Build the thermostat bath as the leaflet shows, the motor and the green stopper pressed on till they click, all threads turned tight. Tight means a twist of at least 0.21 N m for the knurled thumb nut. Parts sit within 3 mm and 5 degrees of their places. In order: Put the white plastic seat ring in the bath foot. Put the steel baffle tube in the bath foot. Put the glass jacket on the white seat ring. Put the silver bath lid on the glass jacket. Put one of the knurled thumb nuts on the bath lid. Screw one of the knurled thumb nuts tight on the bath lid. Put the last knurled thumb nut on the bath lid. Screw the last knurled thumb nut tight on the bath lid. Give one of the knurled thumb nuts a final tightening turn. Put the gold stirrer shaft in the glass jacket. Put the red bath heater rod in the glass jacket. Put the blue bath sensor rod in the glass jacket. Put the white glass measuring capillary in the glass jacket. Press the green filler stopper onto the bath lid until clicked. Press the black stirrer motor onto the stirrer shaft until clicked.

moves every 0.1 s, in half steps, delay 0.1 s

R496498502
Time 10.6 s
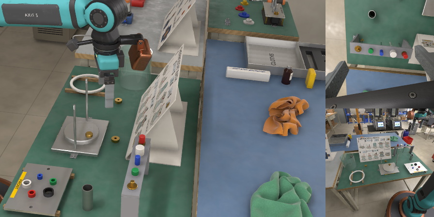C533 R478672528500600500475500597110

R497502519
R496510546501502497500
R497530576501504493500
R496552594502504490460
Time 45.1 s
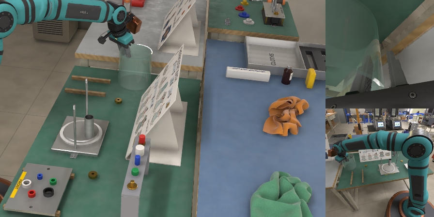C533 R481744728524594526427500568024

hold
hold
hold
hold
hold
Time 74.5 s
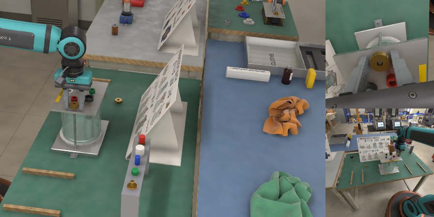C533 R447723587501600500401501487036

R497498499501366502500
R497498499500366500500
R497498499500364500500
R497498499500372500500
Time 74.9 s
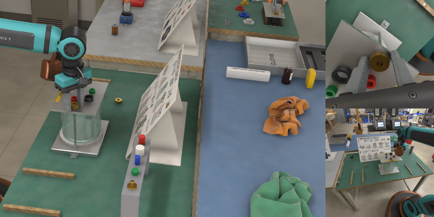C533 R447723587500600501435501424036

R499498498500410500500
hold
hold
R497498499498498501481
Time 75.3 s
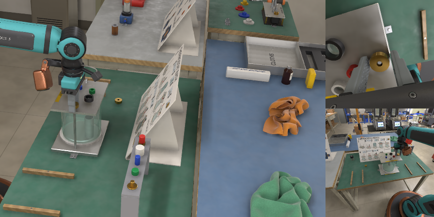C533 R447723587500600501489501401036

hold
R498498501500500500500
hold
R498498501500508500500
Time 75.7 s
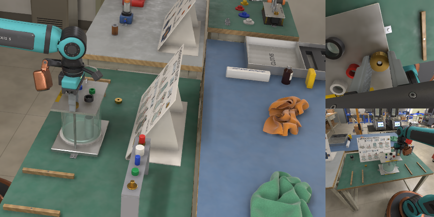C533 R447723587500600501490501401027

R498498501500546500500
R498498501500590500500
R498500501500622500500
R500500500500632500500
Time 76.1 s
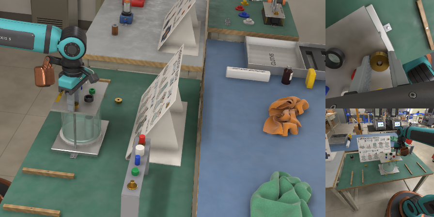C533 R447723587500600500457500410027

R500500500500636500500
R500498500500636500500
R500498500500636500500
R500498500500634500500
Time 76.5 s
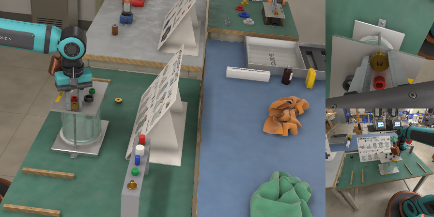C533 R447723587500600501404500471027

R500498500500636500500
R502498499500636500500
R502500499500636500500
R502500499500634500500
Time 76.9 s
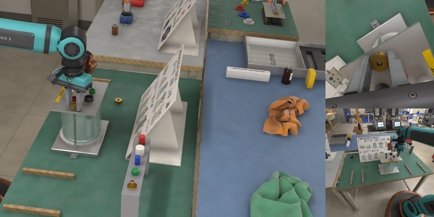C533 R447723587500600500414500551027

R502500499500636500500
R501500497500636500500
R501500497500636500500
R501500497500634500500
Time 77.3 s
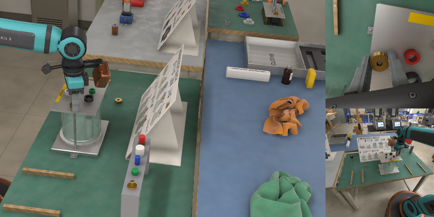C533 R447723587500600500491500600027

R499498498500634500500
R499498498500636500500
R499498498500636500500
R499498498498636501500
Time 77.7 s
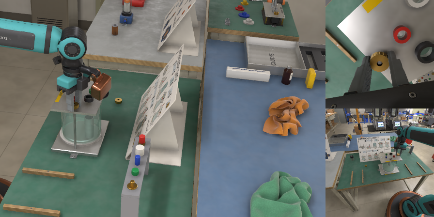C533 R447723587500600500559500581027

R499498498498636501500
R499498498500636500500
R499498498500636500500
R497500499500636500500
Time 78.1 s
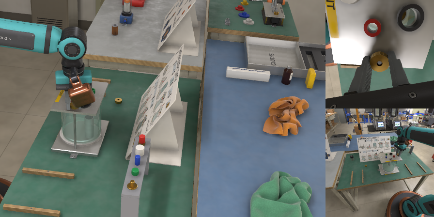C533 R447723587500600500599500510027

R497500499500636500500
R497500499500634500500
R497500499500634500500
R497500499500628500500
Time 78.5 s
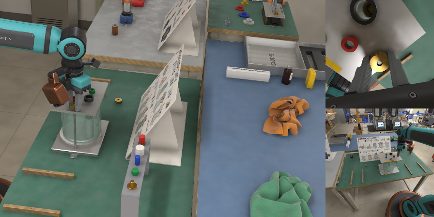C533 R447723587500600500567500426027

R497498499500590500500
hold
R499498498500514500500
hold
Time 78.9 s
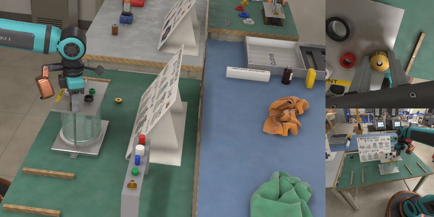C533 R447723587500600500534500406027

hold
R499498498500500500510
R499498498500498500509
hold
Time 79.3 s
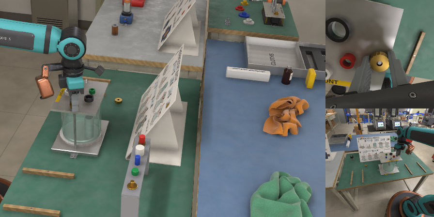C533 R447723587500600500533500405036

hold
R498498501500492500500
R498498501500454500500
R497498499500410500500
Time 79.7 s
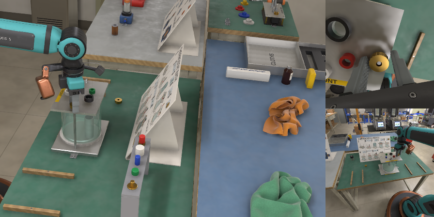C533 R447723587500600500536500407036

R499498498500378500500
R499498498500368500500
R499498498500366500500
R499498498500364500500
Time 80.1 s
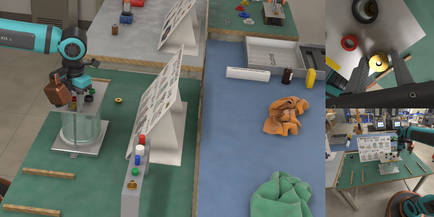C533 R447723586499600500589501454036

R500498500500364500500
R500498500499364498500
R500498500499364498500
R498498501502364499500
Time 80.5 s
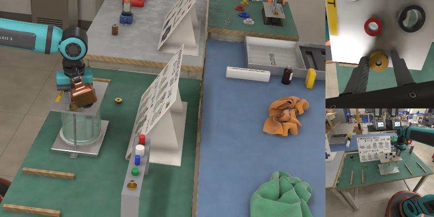C533 R447723586499600499594501535036

R498498501500366500500
R498498501500366500500
R498498501500364500500
R498498501502364499500
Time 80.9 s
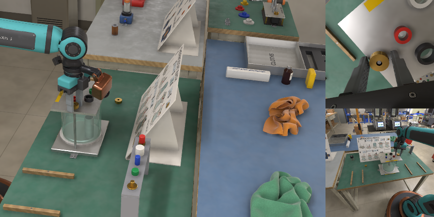C533 R447723587500600499528501596036

R498498501502364499500
R498498501502366499500
R498498501500364500500
R498498501500364500500
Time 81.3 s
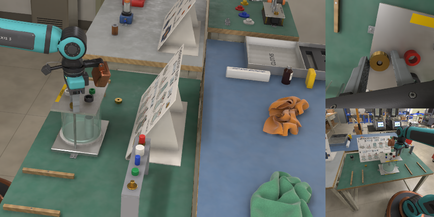C533 R447723587501600500456501590036

R498498501500364500500
R496498500500366500500
R496498500500366500500
R496498500500364500500
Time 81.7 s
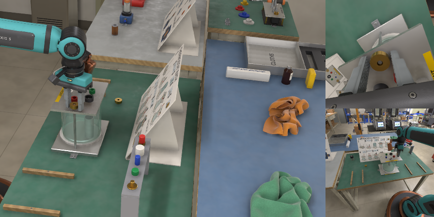C533 R447723587501600500402501518036

R497500499501364502500
R497500499501364502500
R497498499500366500500
R497498499500364500500
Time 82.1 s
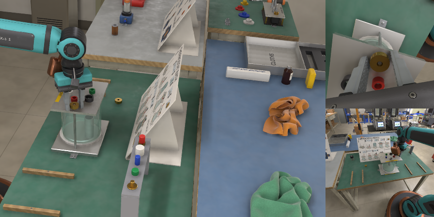C533 R447723587500600501421501439036

R497498499500364500500
R499498498498372501500
R499498498498412501500
R497498499499456498500
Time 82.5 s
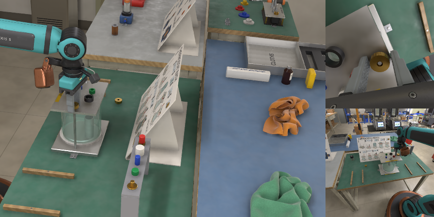C533 R447723587500600501484500401036

hold
R497498499500498500481
hold
hold
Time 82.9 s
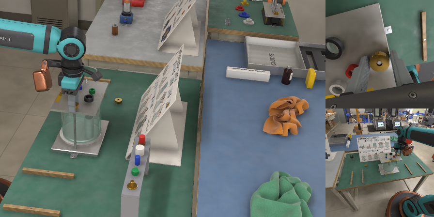C533 R447723587500600501490501401028

hold
R500498500500508500500
R500498500500546500500
R500498500500590500500
R500498500499622498500
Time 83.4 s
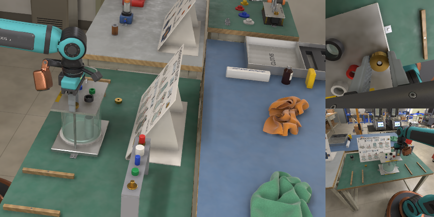C533 R447723587499600500482500402027

R500498500499634498500
R500498500499636498500
R500498500500638500500
R500498500502638499500
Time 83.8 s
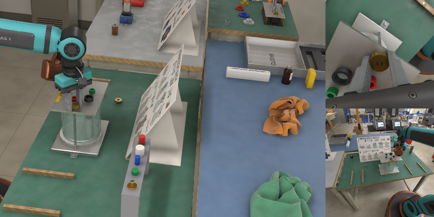C533 R447723587500600500413500451027

R500498500502636499500
R500498500499636498500
R502498499499636498500
R502498499499636498500
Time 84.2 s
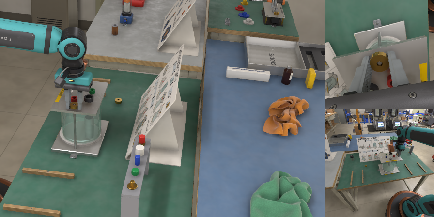C533 R447723587500600500402500522027

R502498499501636497500
R502498499499634498500
R501498497499634498500
R501498497499636498500
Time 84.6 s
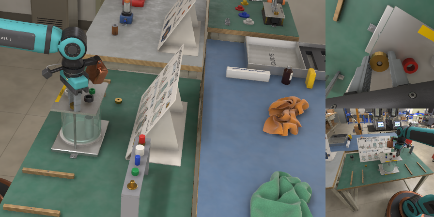C533 R447723587500600500460500592027

R501498497499636498500
R499498498499636498500
R499498498499636498500
R499498498499636498500
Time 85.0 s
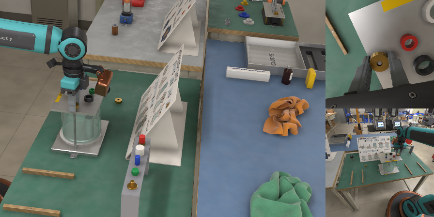C533 R447723587500600500531500595027

R499498498497636499500
R499498498498634501500
R499498498500634500500
R497498499500636500500
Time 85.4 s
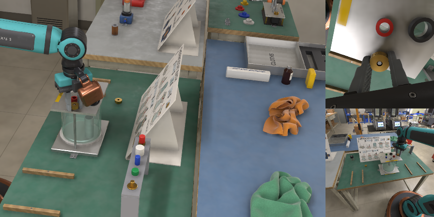C533 R447723586500600500591500540027

R497498499500636500500
R497498499500636500500
R497498499500636500500
R498498501500636500500
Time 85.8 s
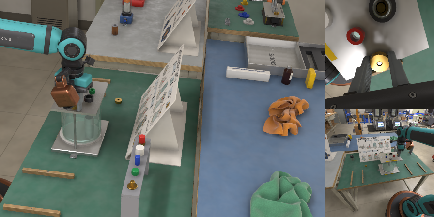C533 R447723586500600500591500459027

R498498501500628500500
R498498501500588500500
R500498500500544500500
hold
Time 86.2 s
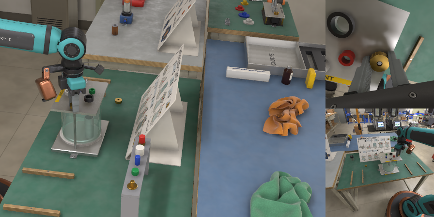C533 R447723587500600500539500408027

hold
hold
R499498498500500500510
R499498498500500500509
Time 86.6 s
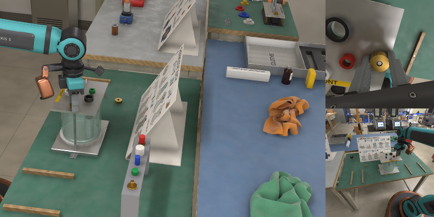C533 R447723587500600500533500406027

hold
hold
R498498501500492500500
R498498501500452500500
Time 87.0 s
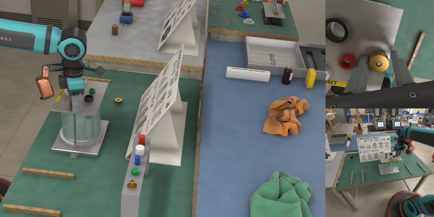C533 R447723586500600500533500406036

R497498499500410500500
R499498498500378500500
R499498498500368500500
R500498500500364500500
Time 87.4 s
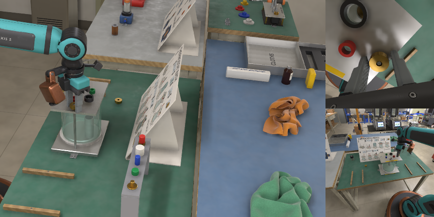C533 R447723586499600500577500436036

R499498498500364500500
R499498498500364500500
R500498500500364500500
R500498500502364499500
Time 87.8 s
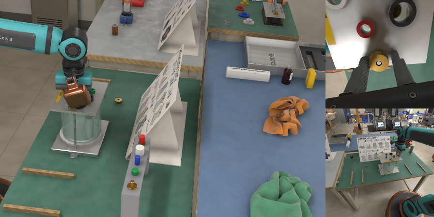C533 R447723586499600499599501515036

R498498501502364499500
R498498501501366497500
R498498501499366498500
R498498501500366500500
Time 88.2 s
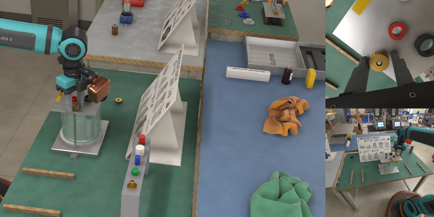C533 R447723587500600499556500583036

R498498501500364500500
R498498501500364500500
R498498501502364499500
R498498501500364500500
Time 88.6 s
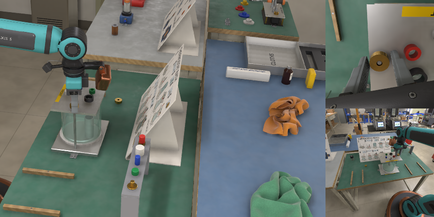C533 R447723587500600499476501597036

R498498501500364500500
R496498502500366500500
R496498500501366502500
R497498499501366502500
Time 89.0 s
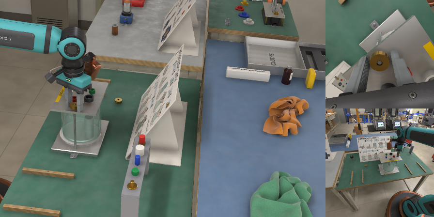C533 R447723587501600500408501538036

R497498499500364500500
R497498499500364500500
R496498500500364500500
R497498499500364500500
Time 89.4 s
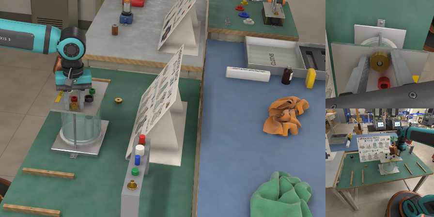C533 R447723587501600500410501457036

R497498499500364500500
R497498499500366500500
R497498499498372501500
R499498498498412501500
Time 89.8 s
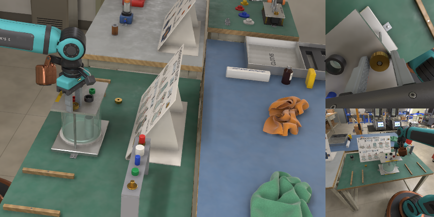C533 R447723587500600501461501408036

R499498498498454501500
hold
R497498499500498500481
hold
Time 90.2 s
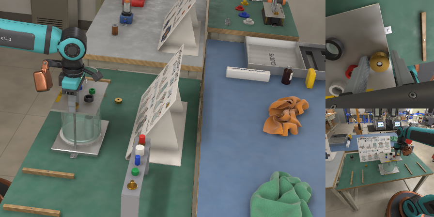C533 R447723587500600500490500400032

hold
hold
R497498499500508500500
R498498501500546500500
R498498501500590500500
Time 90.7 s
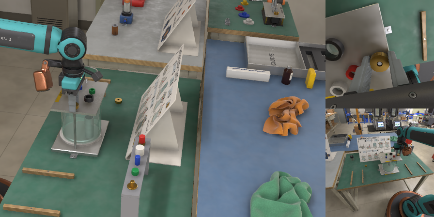C533 R447723587500600500487500401028

R498498501500622500500
R498498501500634500500
R498498501500636500500
R500498500500636500500
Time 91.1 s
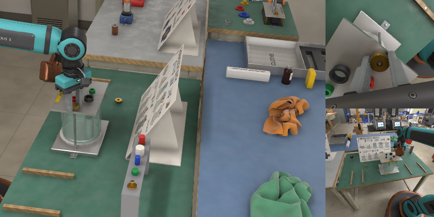C533 R447723587500600500424500434028

R501498502500634500500
R501498502500634500500
R501498502500636500500
R501498502500636500500
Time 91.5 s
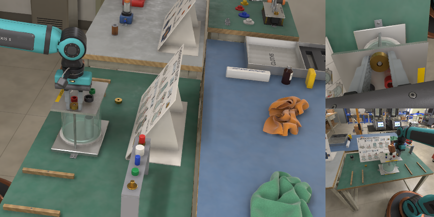C533 R447723587500600500401500511028

R500498500499636498500
R502498499499636498500
R502498499499636498500
R502498499499636498500
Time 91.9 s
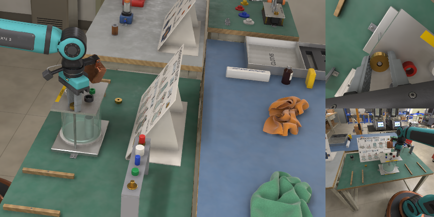C533 R447723587500600500442500582028

R502498499499634498500
R502498499499634498500
R501498497499636498500
R501498497499636498500
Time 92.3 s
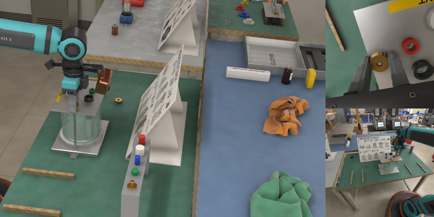C533 R447723587500600500521500598028

R501498497499636498500
R501498497498636501500
R499498498498636501500
R499498498498636501500
